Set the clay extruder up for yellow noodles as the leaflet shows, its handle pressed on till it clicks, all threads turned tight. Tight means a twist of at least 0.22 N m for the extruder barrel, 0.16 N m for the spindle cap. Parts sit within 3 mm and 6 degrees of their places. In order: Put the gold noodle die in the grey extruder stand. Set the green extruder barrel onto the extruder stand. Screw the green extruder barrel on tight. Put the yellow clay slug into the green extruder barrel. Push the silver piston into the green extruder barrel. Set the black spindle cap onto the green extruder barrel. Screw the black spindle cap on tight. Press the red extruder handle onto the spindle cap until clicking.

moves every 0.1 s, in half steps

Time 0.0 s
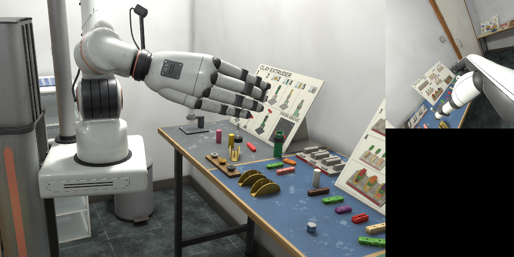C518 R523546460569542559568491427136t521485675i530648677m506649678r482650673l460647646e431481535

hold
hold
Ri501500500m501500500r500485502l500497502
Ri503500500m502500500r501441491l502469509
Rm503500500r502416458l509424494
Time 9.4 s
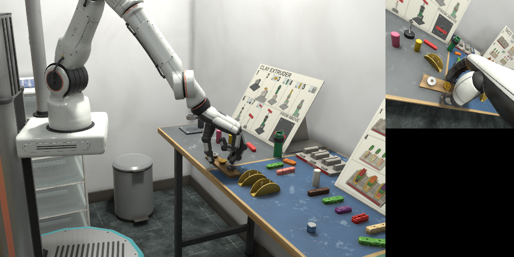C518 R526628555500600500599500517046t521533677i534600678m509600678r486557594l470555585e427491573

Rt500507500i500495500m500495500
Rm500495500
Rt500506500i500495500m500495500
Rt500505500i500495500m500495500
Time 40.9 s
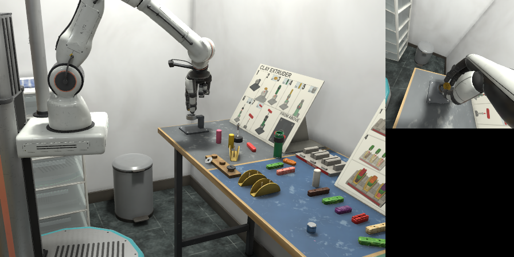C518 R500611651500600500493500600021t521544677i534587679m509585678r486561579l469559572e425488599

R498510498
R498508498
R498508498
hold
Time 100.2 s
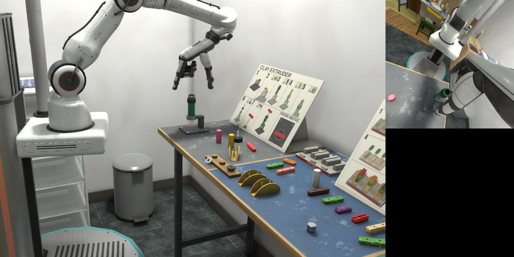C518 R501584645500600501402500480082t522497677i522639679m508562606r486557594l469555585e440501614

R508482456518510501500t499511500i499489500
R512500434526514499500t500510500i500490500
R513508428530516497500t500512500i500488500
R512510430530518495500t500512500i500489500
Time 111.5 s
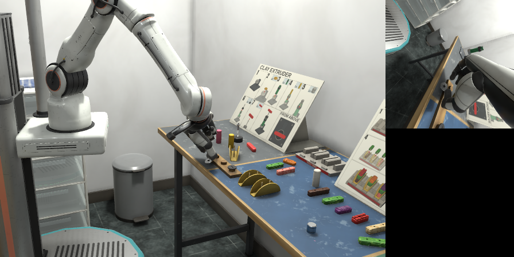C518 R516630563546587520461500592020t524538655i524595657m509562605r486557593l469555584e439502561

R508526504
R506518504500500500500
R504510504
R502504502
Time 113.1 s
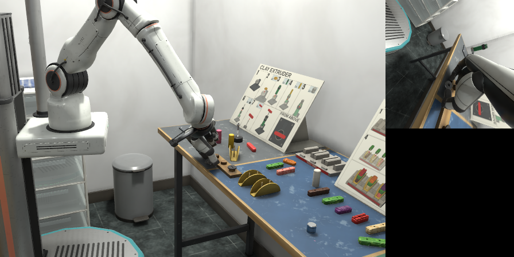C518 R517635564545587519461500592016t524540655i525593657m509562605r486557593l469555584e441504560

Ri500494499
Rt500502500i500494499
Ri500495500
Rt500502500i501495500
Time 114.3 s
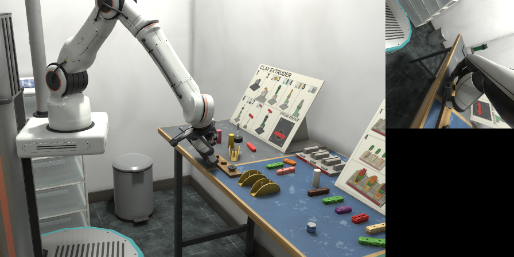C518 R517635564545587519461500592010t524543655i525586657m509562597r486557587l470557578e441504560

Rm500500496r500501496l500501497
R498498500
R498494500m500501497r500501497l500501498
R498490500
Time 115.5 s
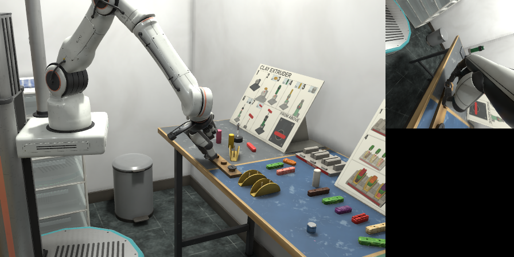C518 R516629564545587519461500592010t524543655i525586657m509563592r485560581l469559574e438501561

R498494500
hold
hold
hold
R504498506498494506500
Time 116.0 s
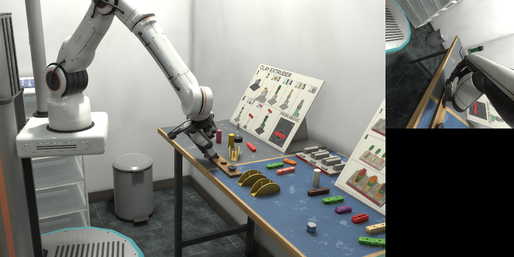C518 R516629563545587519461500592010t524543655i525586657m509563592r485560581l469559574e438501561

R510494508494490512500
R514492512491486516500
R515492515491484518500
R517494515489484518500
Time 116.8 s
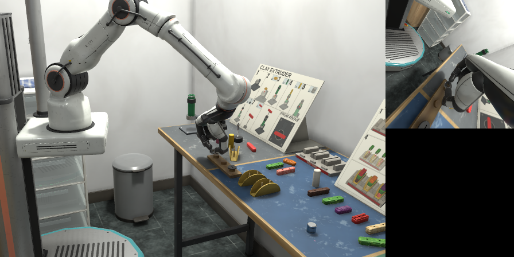C518 R521627569519597514441500580010t524543655i525586657m509563592r485560581l469559574e451510567

R517498517487484516500
R515498517487484516500
R513498514488486514500
R512500512488488510500
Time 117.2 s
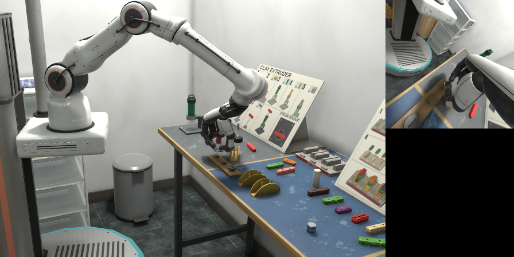C518 R524627572506600506431500573010t524543655i525586657m509563592r485560581l469559574e458517571

R508500510492492508500
R502498506496496504500
hold
hold
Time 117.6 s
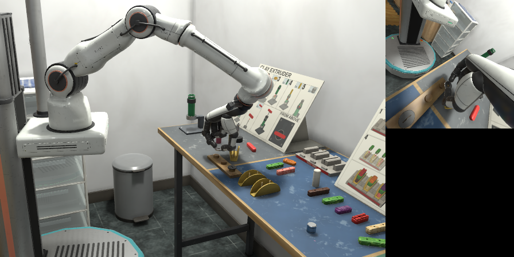C518 R525627573502600502428500570010t524543655i525586657m509563592r485560581l469559574e460519574

hold
hold
R494504496
R490510492
R488512492
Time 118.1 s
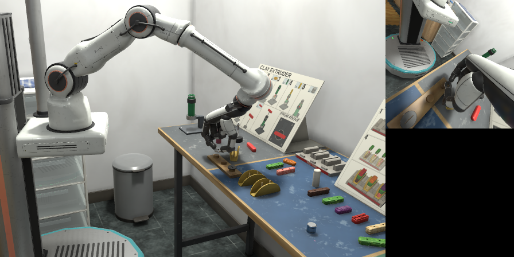C518 R525628573502600502428500570010t524543655i525586657m509563592r485560581l469559574e460519573

R488514494
R492512496
R496510498
hold
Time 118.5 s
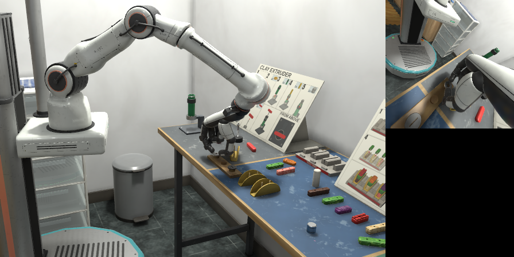C518 R523631571502600502429500570010t524543655i525586657m509563592r485560581l469559574e460519572

hold
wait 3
Rt500502499i500498499
Rt499500500i500499500
R498498500t500499500i500501500
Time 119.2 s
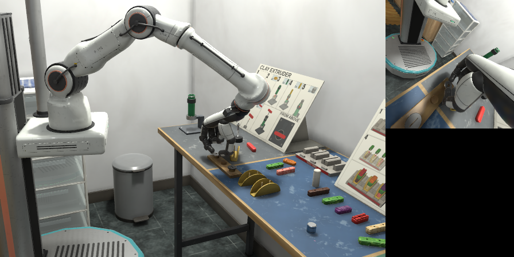C518 R523632571502600502429500570011t524542655i525586657m509563592r485560581l469559574e460519572

Rt500498500i500502500
Rt501497500i500503500
Rt500495500i499507500m500499504r500499502l500499502
Rt500495500i499508500m500499508r500498506l499500504
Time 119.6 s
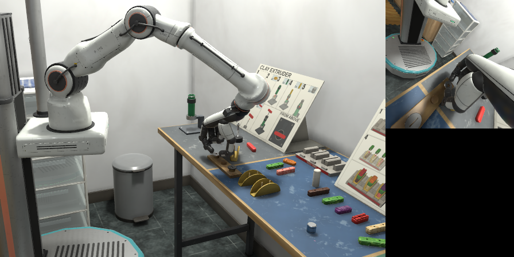C518 R523632571502600502428500570015t524539655i525589657m509562593r485559582l469559575e460519572

Rt500498500m500500509r500499505l501497507
Rm500500508r500499503l501499504
Ri500501499m500500505r500500503
R498496500m500500504r500500503l500500502
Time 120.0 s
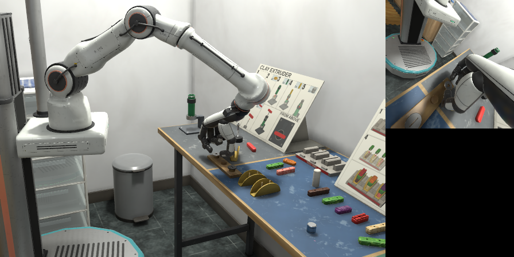C518 R523632571502600502428500570020t524537655i524596657m509562603r486558587l469557580e460519572

R498486500r500500503
R498472500r500500503l500500502
R496458500506496496500r500500503l501500502
R496452500510494490500r500500503
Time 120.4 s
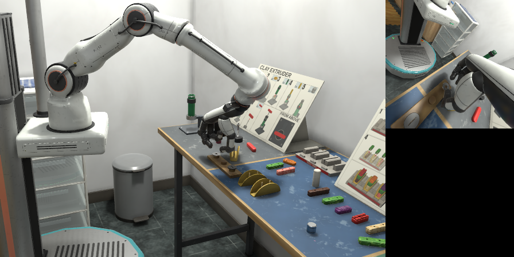C518 R523626571504600504428500569020t524537655i524596656m509562605r486558591l469557583e458516572

R496458498512494488500l501499501
R496466496512494490500l501499501
R496476496510494492500
R498480498508496492500
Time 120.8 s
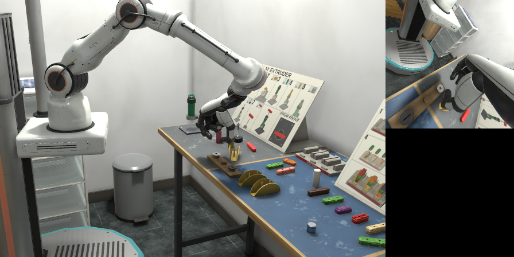C518 R523619571512598513424500565020t524537655i524596656m509562605r486558593l470556584e454511571

R498488500506498496500
hold
hold
hold
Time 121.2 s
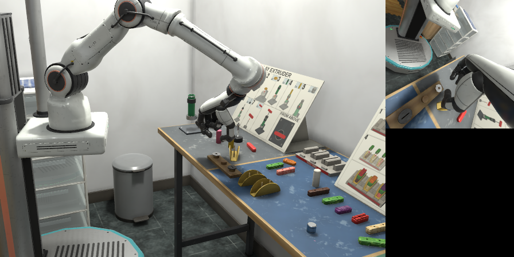C518 R523617571513598516424500565020t524537655i524596656m509562605r486558593l470556585e453511571

Ri500500501
Rt500497505i498505508
Rt500483517i497521519
Rt501467522i497540520
Rt499459515i499539511
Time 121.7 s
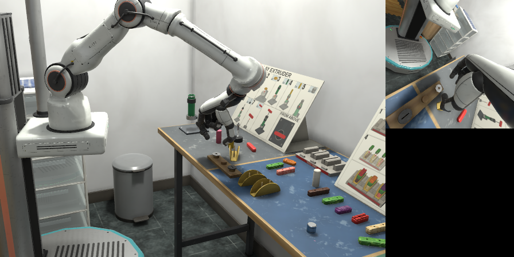C518 R523617571513598516424500565049t525520672i521620676m509562605r486558593l470556585e453511571

Rt498464503i501529500
Rt497480497
Rt498491498
hold
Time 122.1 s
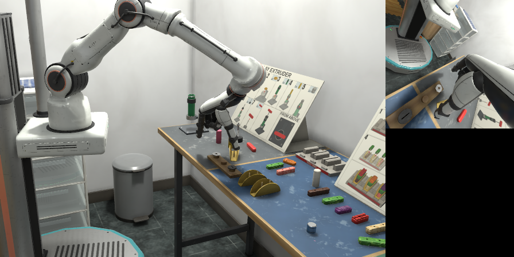C518 R523617571513598516424500565098t522486676i522649676m509562605r486558593l470556585e453511571

R498494500t499507501i500497501
R498478500t500514502i500492502
R502462504502498498500t500515502i500489502
R511464524508494492500t500509501i500490501
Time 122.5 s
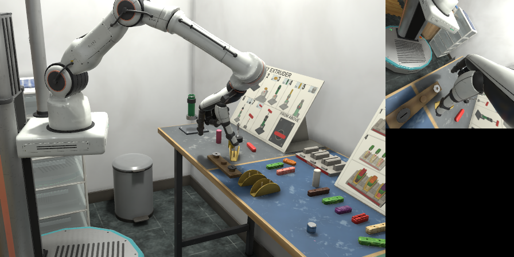C518 R523613571514598517423500564084t521496677i522640678m509562605r486558593l470556585e452509571

R522474547516490489500t500504500i500489500
R532484561521486485500i500489500
R534490567523484483500i500490500
R534488569525484481500t500501498i500489500
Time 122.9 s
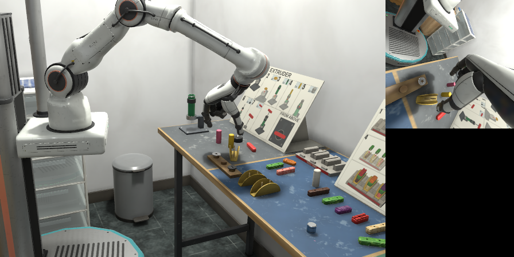C518 R530609585521592532417500556072t521501677i522626678m509562605r486558593l470556585e453510573

R532486567525484483500t500508499i500489499
R530486561522484487500t500510500i500489500
R524488553518486491500t500511500i500489500
R515510533512490494500t500511500i500488500
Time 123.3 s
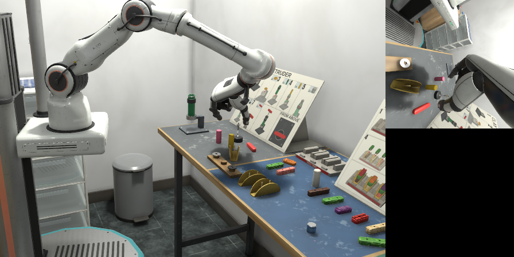C518 R537606599525584549411499545056t521510677i522612678m509562605r486558593l470556585e458515576

R505530514t500510500i500488500
R500534502502500498500t500510500i500495500
R498522500t500510500i500495500
R496510498t500511500
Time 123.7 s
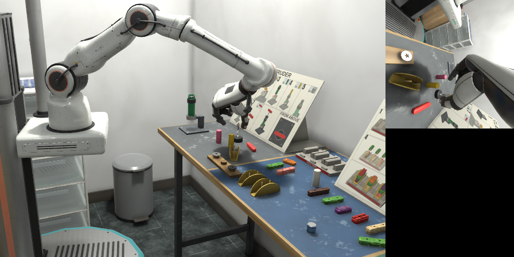C518 R538612601525582552410499544038t521523677i522603678m509562605r486558593l470556585e460518576

Rt500505500i500499500
R498498500t500503499i500495499m500500499r500500499l500500499
Rt500502500i499499500m499500500r500500501l500499500
Rt500501500m499500500
Rt500505500i500497500m500500498r500500499l500500499
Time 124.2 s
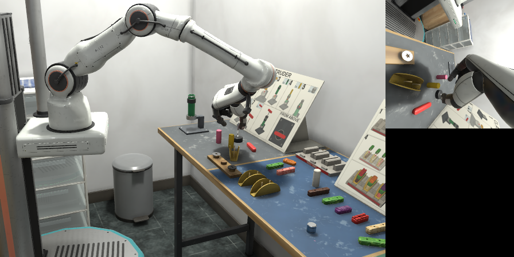C518 R538612601525582552410500544029t521530677i522600678m508562605r486557594l470555585e460518576

Rt500503500i499500500m500500501r500499500l501500500
Rt500504499i500497499m501500500r500500499l501501499
R498502500t500501500i500502500m500500502r500500501l500500501
R498516502i500501500
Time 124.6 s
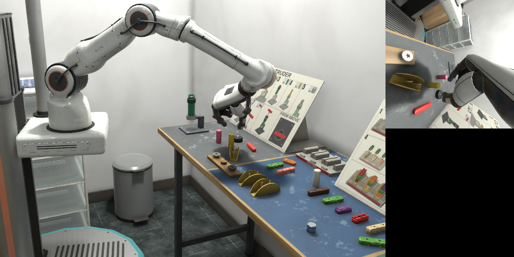C518 R538613601525582552410500544025t522534676i522599678m509562605r486557593l470555584e460518576

R496532504l500500501
R496540504
R496542500
R496534500
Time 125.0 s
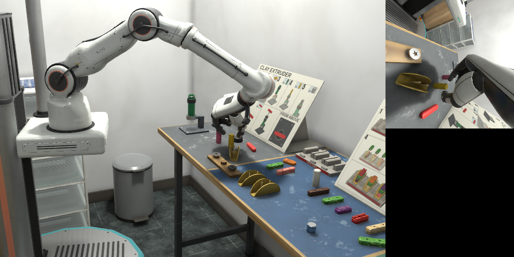C518 R538622602525582552410499544025t522534676i522599678m509562606r486557594l470556585e462521576

R498522500
R498510500
hold
hold
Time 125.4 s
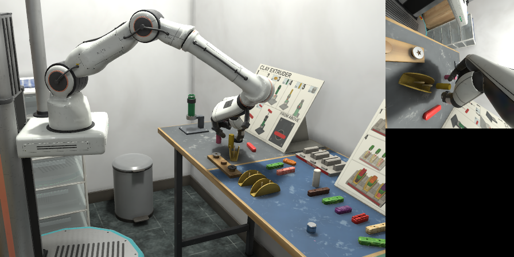C518 R538624602525582552410500544025t522534676i522599678m509562606r486557594l470556585e463522576

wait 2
Rt500505500i500496500
hold
Ri500496500
Rt500504500i500496500
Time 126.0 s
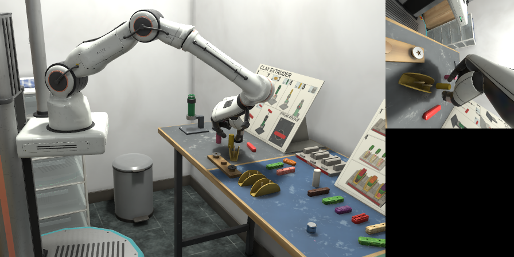C518 R538624602525582552410500544019t522539676i522596678m509562606r486557594l470556585e463522576

Ri499496500
Rt499503500i499496500
Rt500504500i500495500
Ri500495500
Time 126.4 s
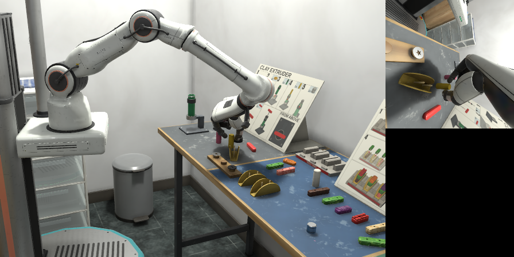C518 R538624602525582552410500544012t521543676i522591678m509562606r486557594l470556585e463522576

Rt500504500i500495500
Rt500504500i500495500
Ri501494500
Rt500504500i501494500
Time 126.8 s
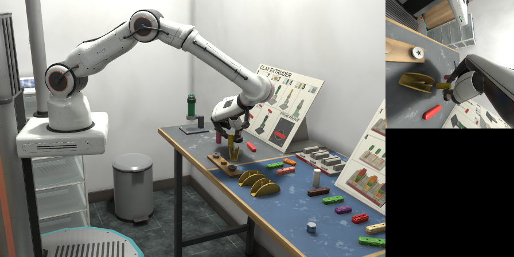C518 R538624602525582552410500544006t522546677i522585679m509562606r486557594l470556585e463522576

Rt500501500i500498500
Rt500505498i500496498m500500498r500500498l501500499
Rt501508497i501492497m500499495r500500496l501500496
Rt501510497i502491497r500500496
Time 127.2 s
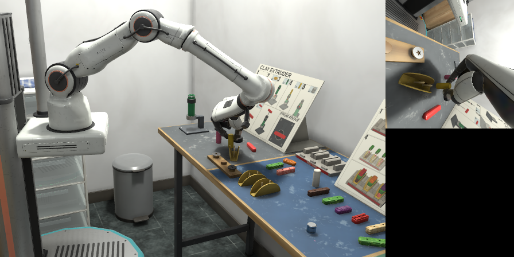C518 R538624602525582552410500544004t522547676i522583678m509561603r486557591l470556582e463522576

R498496500m500500495r500500496l501501496
R498490500m500500495r500500496l501501496
R498480500r500500496
R498474500m500500496r500501496l500501497
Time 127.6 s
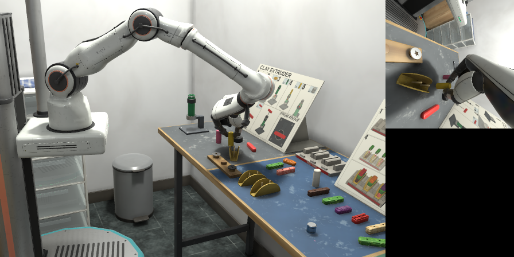C518 R538621602525582552410500544004t522548676i523583678m509561597r486557586l470557578e462521576

R498468500m500500496r500501496l500501497
R500460500
R500466500m500500496r500501496l500501497
R498484500
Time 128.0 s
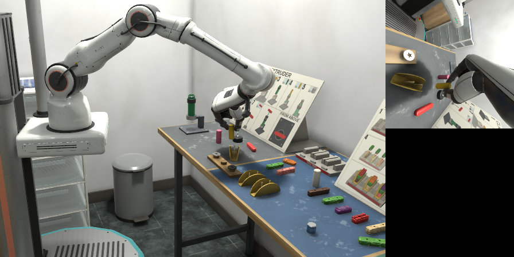C518 R538615602525582551410500544004t522548676i523583678m509562593r486558582l470558574e460518576

Rm500501497r499501497l500501498
hold
Rm500502498r499502499l500501499
R498488500
R498470500
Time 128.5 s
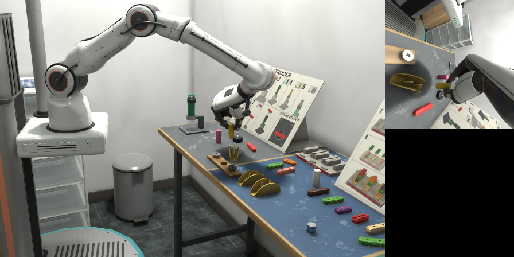C518 R538613602525582552410500544005t522548676i523583678m509564590r485560580l469560572e460518576

R492454512500498500500
R481448531500492500500
R468450551500488500500
R456452562500484502500
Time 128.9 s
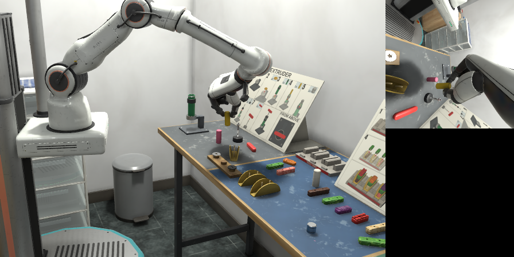C518 R533602610522582553408500538005t522548676i523583678m509564589r485560580l469560572e456512580

R448454568500482502500
R446454568500480502500
R446454568500480502500
R448452568500482502500
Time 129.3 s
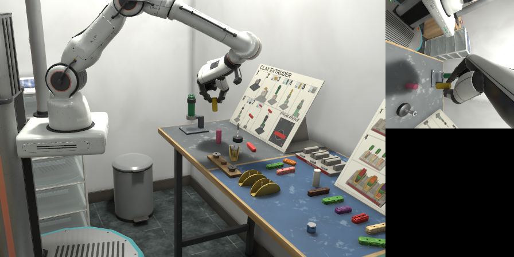C518 R522594623516582555404501526005t522548676i523583678m509564589r485560580l469560572e448503587

R448448568502484502500t502509498r500501499
R450446566502484502500
R452448564500484502500
R452450562500484502500
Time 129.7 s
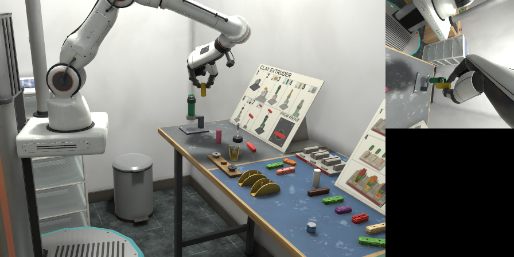C518 R510581639508582556401501514005t522548676i523584678m509564589r486561579l469560572e440496594

R454456554502486502500
R458464547502488502500
R465478537502488502500
R473498525502492502500
